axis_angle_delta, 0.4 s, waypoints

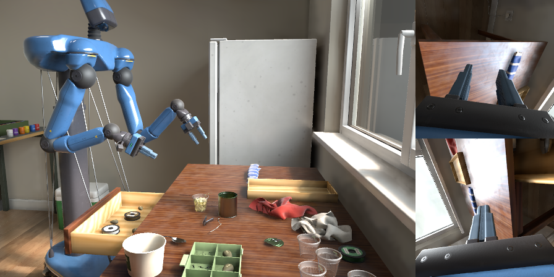R 410 -214 877, 88 1 -48, -48 0 -88, 0. L 556 145 893, 58 0 -81, 81 -1 58, 44. Base. Camera 910 -1653 1215, -17 97 -17, 99 17 0

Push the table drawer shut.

right position: -0.6 -0.2 0.2; rotation: 0.35 -0.94 0.04 0.5; gripper: 0.3
left position: -0.7 -0.2 0.5; rotation: 0.35 -0.94 0.01 0.5
base: -7.1 -3.9 0.0
